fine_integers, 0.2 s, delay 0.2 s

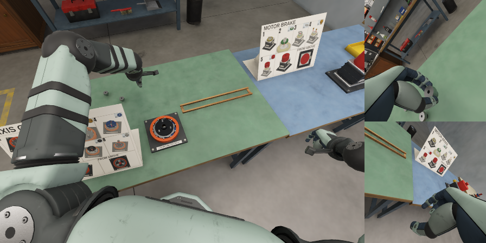R 419 -386 172, 1 0 -100, 98 -18 1, 20, tips 12 16 104, 13 62 105, 5 36 62, -8 34 55. L 630 337 111, 0 0 -100, -80 -60 0, 18, tips 13 -24 104, 20 -55 106, 6 -55 105, -9 -36 47. Base. Head 12 60. Camera 116 7 717, 49 11 -87, 21 -98 0
41884,-38565,17160,24054,20119,203,2017,1246,1649,10412,1274,6224,10510,547,3629,6196,-815,3394,5509,62957,33689,11147,-28072,14061,14,1803,1300,-2417,10448,1986,-5472,10554,567,-5488,10548,-901,-3607,4689,0,0,0,2083,10480

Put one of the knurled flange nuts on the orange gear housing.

42076,-38222,17205,24036,20115,127,2059,1257,1636,10414,1277,6146,10507,545,3621,6197,-813,3407,5490,63124,34026,10880,-28112,14077,22,348,1377,-3423,10173,1928,-5026,10448,543,-4952,10369,-903,-3610,4681,-1308,-2465,-2,2069,10476
